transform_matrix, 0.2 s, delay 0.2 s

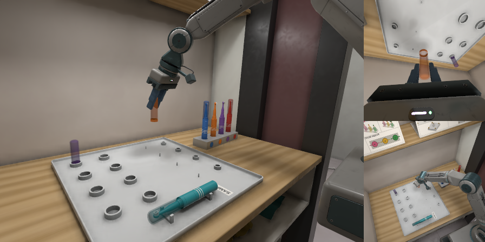R 658 269 201, 42 16 -90, -36 93 0, 25. Base. Camera 102 627 284, 73 -65 -21, -66 -75 3
matrix: -0.836 -0.360 0.415 0.658 -0.322 0.933 0.160 0.269 -0.445 0.000 -0.895 0.201; gripper: 0.025
base: 0.000 0.000 0.000

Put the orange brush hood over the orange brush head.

matrix: -0.874 -0.222 0.432 0.658 -0.201 0.975 0.095 0.167 -0.442 -0.004 -0.897 0.236; gripper: 0.000
